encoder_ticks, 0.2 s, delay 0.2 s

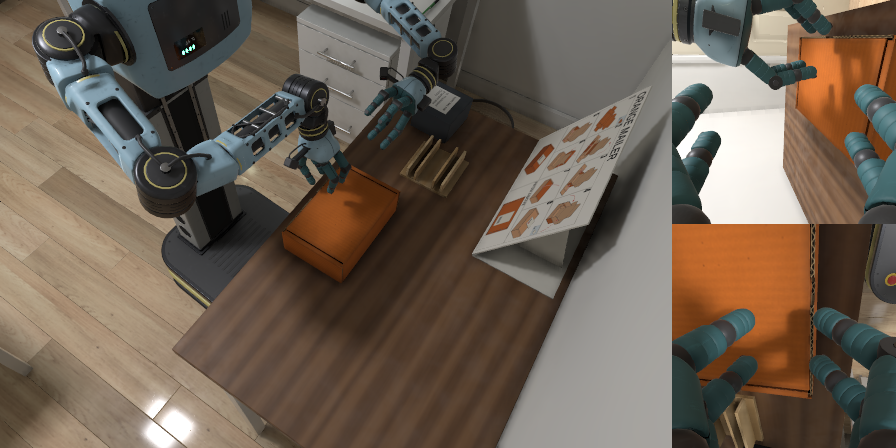R joints 72 17 -91 105 60 -88 -91, 408 20 918, 21 1 -98, -98 -1 -21, 36, tips 18 -26 131, 19 27 131, -19 26 131, -19 -28 131. L joints 29 55 -39 90 134 -74 -86, 444 155 988, -9 -96 -28, -4 28 -96, 90, tips 19 53 131, 19 -54 131, -19 -54 131, -19 53 131. Torso joints 744. Base. Camera 828 -501 1776, -32 43 -84, 79 62 1
2870,2237,1012,3246,2728,1048,1011,36,18,-26,131,19,27,131,-19,26,131,-19,-28,131,2373,2671,1605,3066,3571,1207,1064,90,19,53,131,19,-54,131,-19,-54,131,-19,53,131,744,0,0,2048

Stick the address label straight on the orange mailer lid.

2868,2266,1069,3225,2750,1019,1145,6,18,-17,129,19,14,128,-19,13,128,-19,-14,128,2454,2672,1585,3083,3441,1167,1002,68,19,42,131,19,-41,131,-19,-41,131,-19,42,131,744,0,0,2048
